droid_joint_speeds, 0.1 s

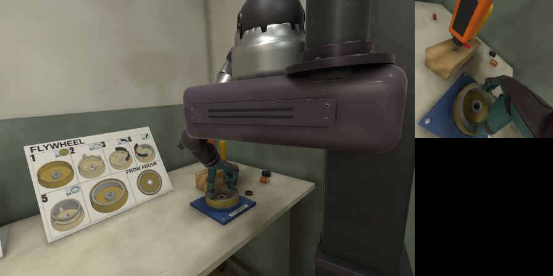R joints 54 90 36 125 55 -85 4, 278 -138 59, 0 0 -100, -17 -99 0, 78, tips 15 0 124, 23 93 125, 6 93 124, -10 40 66, -21 39 60. Torso joints 883. Base. Camera -83 396 374, 60 -78 -20, -80 -60 -7

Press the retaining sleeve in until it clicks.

[-0.02, 0.05, -0.03, -0.04, -0.02, 0.01, 0.02, 0.19, 0.000, 0.000, 0.000, 0.000, 0.000, 0.000, 0.000, 0.000, 0.000, 0.000, 0.000, 0.000, 0.000, 0.000, 0.000, -0.001, 0.000, 0.000, 0.00]
